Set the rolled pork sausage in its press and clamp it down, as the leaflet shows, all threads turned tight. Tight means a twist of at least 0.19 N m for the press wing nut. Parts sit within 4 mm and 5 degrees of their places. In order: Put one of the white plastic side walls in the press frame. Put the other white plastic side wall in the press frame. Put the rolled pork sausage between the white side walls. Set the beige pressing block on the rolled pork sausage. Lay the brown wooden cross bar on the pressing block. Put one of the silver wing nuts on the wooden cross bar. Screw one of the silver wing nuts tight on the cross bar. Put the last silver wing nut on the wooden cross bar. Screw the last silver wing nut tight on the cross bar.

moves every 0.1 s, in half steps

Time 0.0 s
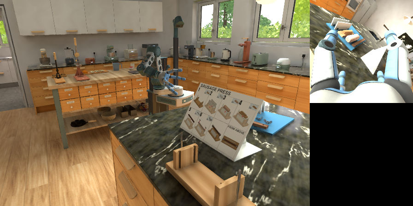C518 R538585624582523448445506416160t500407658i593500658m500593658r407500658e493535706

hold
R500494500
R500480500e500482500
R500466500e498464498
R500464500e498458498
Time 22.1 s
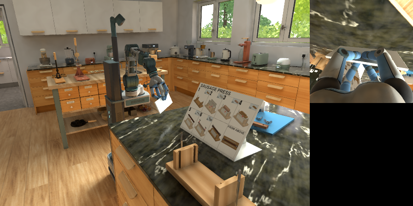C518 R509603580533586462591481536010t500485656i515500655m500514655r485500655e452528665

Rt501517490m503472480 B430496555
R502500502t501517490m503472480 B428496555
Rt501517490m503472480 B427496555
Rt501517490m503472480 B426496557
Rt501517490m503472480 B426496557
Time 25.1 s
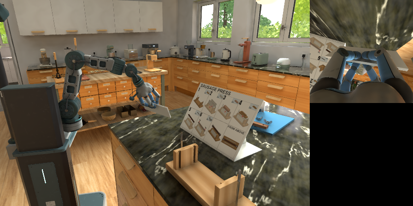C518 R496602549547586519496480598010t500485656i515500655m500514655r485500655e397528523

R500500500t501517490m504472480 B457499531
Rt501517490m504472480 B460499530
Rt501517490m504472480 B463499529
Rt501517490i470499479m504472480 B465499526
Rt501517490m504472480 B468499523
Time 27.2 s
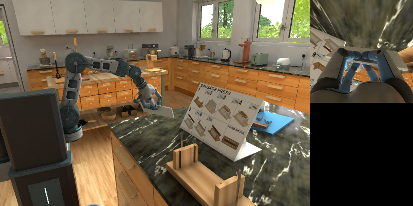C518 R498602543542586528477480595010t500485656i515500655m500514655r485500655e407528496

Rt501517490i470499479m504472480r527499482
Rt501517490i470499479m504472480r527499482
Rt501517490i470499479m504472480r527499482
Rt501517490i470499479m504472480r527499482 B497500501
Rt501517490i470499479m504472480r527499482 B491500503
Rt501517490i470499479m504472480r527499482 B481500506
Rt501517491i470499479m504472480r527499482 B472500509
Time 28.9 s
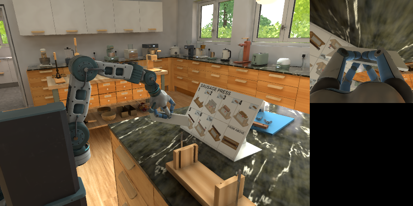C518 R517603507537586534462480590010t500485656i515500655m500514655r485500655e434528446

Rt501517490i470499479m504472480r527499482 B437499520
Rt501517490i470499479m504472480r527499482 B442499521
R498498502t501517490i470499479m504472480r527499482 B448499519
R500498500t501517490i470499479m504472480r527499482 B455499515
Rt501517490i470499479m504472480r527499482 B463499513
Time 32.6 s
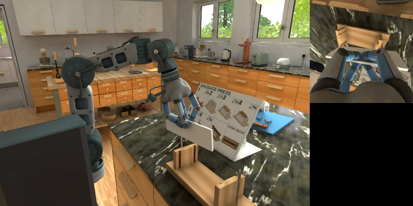C518 R529575415528596490515506599010t500485656i515500655m500514655r485500655e445525413

R545568444489522516500t501517490i470499479m504472480r526499483
R540570468492518510500t501517490i470499478m504472480r526499483
R525554483496512504500t501517490i469499478m504472480r526499483
R512532493498506502500t501517490i469499478m504472480r526499483
R504514500t501517490i470499479m504472480r526499483
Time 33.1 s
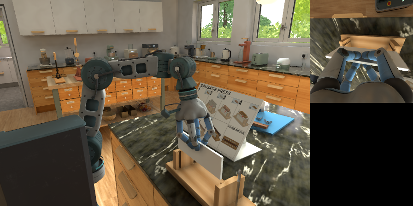C518 R537589405517597482527513595010t500485656i515500655m500514655r485500655e457528415

Rt501517490i470499478m504472480r526499483
Rt501517490i469499478m504472480r526499483
Rt501517490i469499478m504472480r526499483
Rt501517490i469499478m505472480r526499483
R500502502t501517490i469499478m505472480r526499483
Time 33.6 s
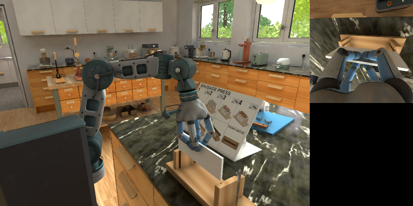C518 R537590406517597482527513595010t500485656i515500655m500514655r485500655e457528415

R500506502498502500500t501517490i469499478m505472480r526499483
R500508502t501517490i469499478m505472480r526499483
R500510502t501517490i470499479m505472480r526499483
R498510500t501517490i469499478m505472480r526499483e502500492
R498510498t501517490i469499478m505472480r526499483e502500490
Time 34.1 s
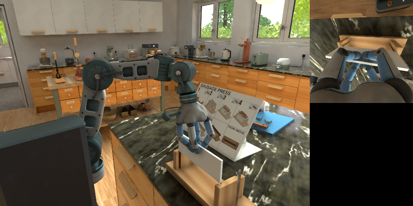C518 R537593406517597481528514595010t500485656i515500655m500514655r485500655e457528415

R500510500t501517490i469499478m505472480r526499483
R500510500500500500500t501517489i469499478m505472480r526499483
Rt501517490i470499479m505472480r526499483
Rt501517490i470499479m505472480r526499483
R500500500t501517490i469499478m505472480r526499483
Rt501517490i469499478m505472480r526499483
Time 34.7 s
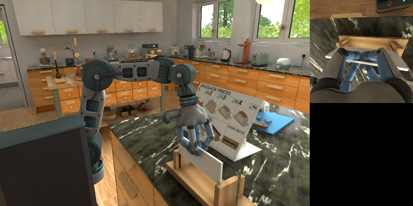C518 R537595406517597481528514595010t500485656i515500655m500514655r485500655e457528414

Rt501517490i470499479m505472480r526499483
R498502500t501517490i470499479m505472480r526499483
R498510500t501517490i470499479m505472480r526499483
R500520500t501517490i469499478m505472480r526499483
R502536500t501517490i469499478m505472480r526499483
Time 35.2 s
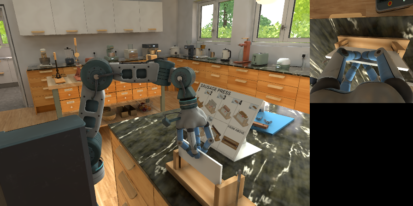C518 R537598406517597480528514595010t500485656i515500655m500514655r485500655e457528413

R500550500t501517490i469499478m505472480r526499483
R498556500t501517490i470499479m505472480r526499483
R498554500t501517490i470499479m505472480r526499483
R500544500t501517490i469499478m505472480r526499483
R500532500t501517490i469499478m505472480r526499483
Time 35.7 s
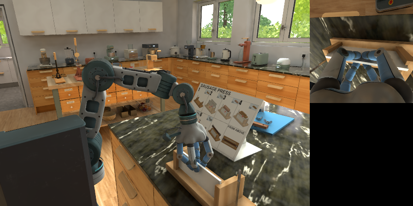C518 R537611406517597480528514595010t500485656i515500655m500514655r485500655e458528413

R498518500t501517490i470499479m505472480r526499483
R498510500t501517490i470499479m505472480r526499483
Rt501517490i469499478m505472480r526499483
Rt501517490i470499479m505472480r526499483
Rt501517490i470499479m505472480r526498483
Rt501517490i470499479m505472480r525498483
Rt501516490i471499480m503473481r524499484
Rt501508496i485499492m502486492r512499493
Rt500499500i501500500m500501500r499500500
Rt500498500i502500500m500502500r498500500
Rt500496500i504500500m500504500r496500500
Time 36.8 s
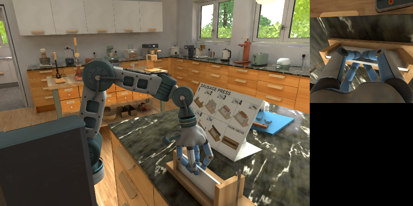C518 R537613406517597481528514595014t500483656i517500656m500516656r483500656e459528413

Rt500489500i511500500m500511500r489500500
Rt500487501i514500501m500514501r486500501
Ri510500501r490500501
Rt500497501i504500501m500505501r496500501
Rm500501501
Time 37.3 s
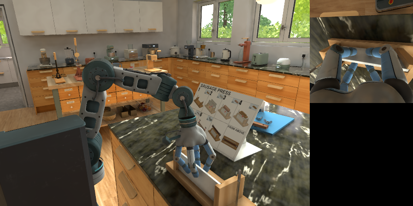C518 R537613406517597481528514595040t500471657i530500657m500530657r470500657e459528413

Ri500500501r500500501
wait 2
R500498500
R500488500
R500472500
R496448506500494500500
R491430514500486500500
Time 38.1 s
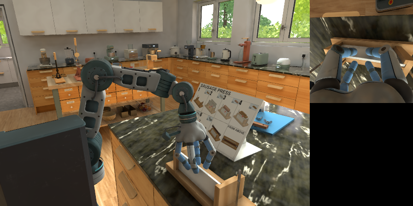C518 R537608406517597481527514595040t500471657i530500658m500530657r470500658e457528413

R483422529500476498500
R476424543500468496500e454490496
R467434555500464492500
R463444560502462490500
R459456568504462490500
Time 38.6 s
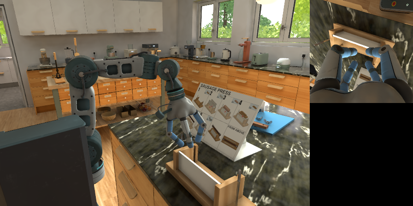C518 R530589418527595488500513599040t500471657i530500658m500530657r470500658e444525412

R459464570506464490500
R457470570508464490500
R457474570511464488500
R457480572511464488500e456508464
R457484572512464491500
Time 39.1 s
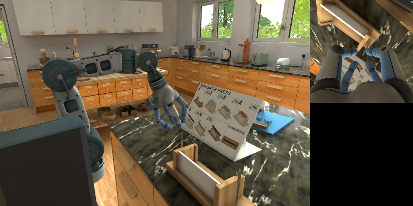C518 R520581437539592505468508594040t500471657i530500658m500530657r470500658e429526406

R457488572512464493500
R457490574512462495500
R454492580508462496500
R452494584506462496500
R450498588502460498500
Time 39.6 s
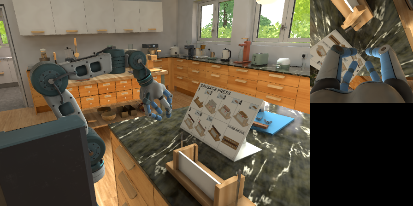C518 R508579458539589525439504579040t500471657i530500658m500530657r470500658e424528401

R450502588498460498500
R452504588496462496500
R450506590496462496500e517496515
R450508590496462496500
R450510588498460494500
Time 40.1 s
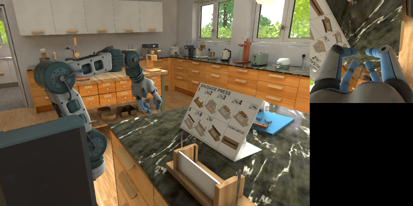C518 R495580482531589535416509553040t500471657i530500658m500530657r470500658e427527405

R448514590498460494500
R448516588496462494500
R450518588496462492500
R452520588498462490500
R452522586498462490500
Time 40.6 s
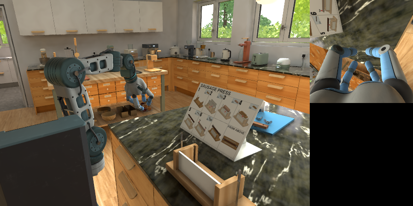C518 R482584506524588541403517520040t500471657i530500658m500530657r470500658e431526416

R452524586498462490500
R452530586498462490500
R454530580500466490500
R463524562500472492500
R474518541500480494500
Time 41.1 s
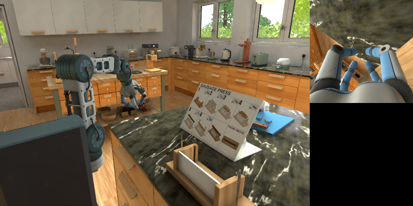C518 R470592527517587546404525489040t500471657i530500658m500530657r470500658e434525430

R489510520
R496502506
hold
hold
hold
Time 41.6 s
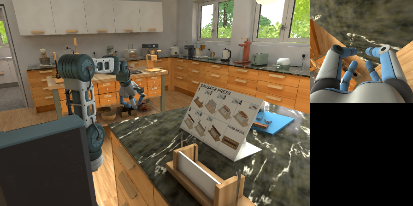C518 R468593529516587547405526485040t500471657i530500658m500530657r470500658e434525431

B502500499
B509500498
B518500496
B527500493
B536500490
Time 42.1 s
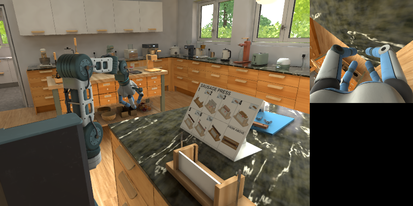C518 R466593534517587547404526486040t500471657i530500658m500530657r470500658e430525437

B544499488
B551499487
B557499487
B562499486
B566499484
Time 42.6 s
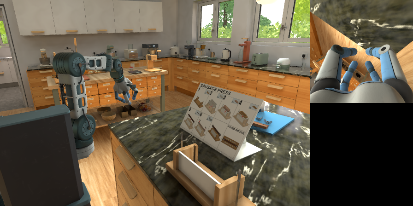C518 R456593554519587546404526491040t500471657i530500658m500530657r470500658e415525459

B568499483
B568499483
B568499483
B567499484
B563499484
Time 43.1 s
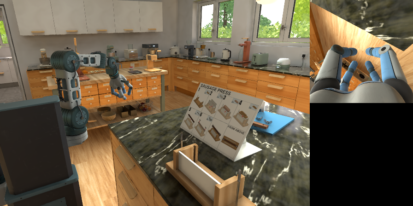C518 R445593581522587544403526497040t500471657i530500658m500530657r470500658e398525489

B559499485
B553499487
B546499489
B539500492
B530500494
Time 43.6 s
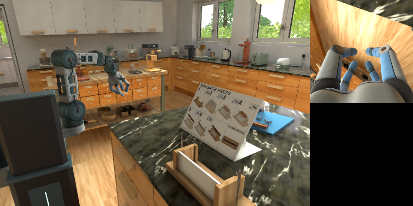C518 R438593601524587543403526502040t500471657i530500658m500530657r470500658e386525511

B521500494
B512500496
B505500497
B504500495
B510500488
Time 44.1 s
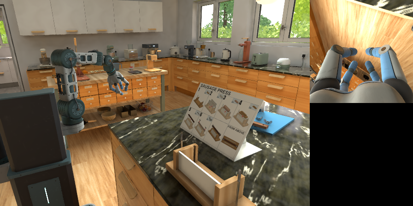C518 R437593606525587543404526503040t500471657i530500658m500530657r470500658e384525517

B517499481
B522499475
R502500500 B528499471
B534499465
B539498459
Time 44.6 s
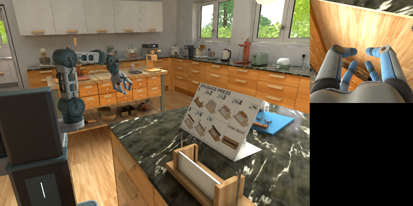C518 R443593609529587540404526513040t500471657i530500658m500530657r470500658e382525526

B544498453
B548498449
B553497444
R500500500 B557496438
B561496435
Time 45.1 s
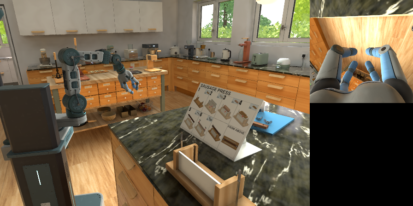C518 R458593613537587533409526533040t500471657i530500658m500530657r470500658e380525544

B564496434
B566496431
R502502500 B568495427
B571495424
B572495424
